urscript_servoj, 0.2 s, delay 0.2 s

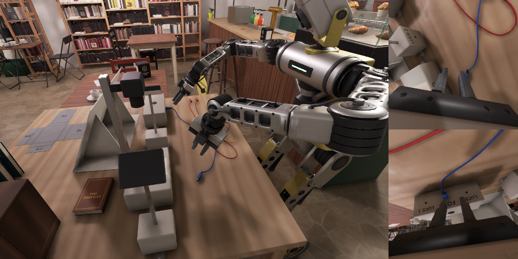R joints 69 76 -81 111 -129 51 55, 515 -358 90, 65 -1 -76, 8 99 6, 32. L joints 96 34 -104 95 91 -57 103, 510 68 104, 23 -31 -92, -62 69 -38, 26. Torso joints 390. Base. Camera 653 577 556, -20 -80 -57, -96 27 -3
servoj([1.2101, 1.3243, -1.4195, 1.9439, -2.2536, 0.8832, 0.9593]) # right
rq_move(181) # right
servoj([1.6831, 0.5851, -1.8114, 1.6642, 1.5941, -0.9941, 1.8060]) # left
rq_move(195) # left
set_torso([0.390])
set_base([0.000, 0.000, 0.0000])

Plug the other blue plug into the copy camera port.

servoj([1.2103, 1.2650, -1.3367, 2.0415, -2.0278, 0.8185, 0.9930]) # right
servoj([1.6574, 0.4166, -1.8752, 1.3178, 1.7177, -1.3042, 1.7360]) # left
set_base([0.000, 0.000, -0.0001])
